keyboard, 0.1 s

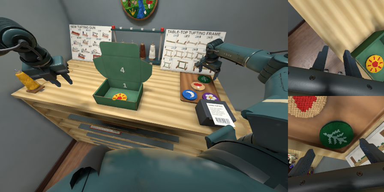R 445 373 584, 33 93 17, -46 0 89, 103. L -355 261 342, -14 94 32, 91 0 41, 35. Base. Camera 430, 0 71 70, 100 0 0

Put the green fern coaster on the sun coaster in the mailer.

R> f12 w1
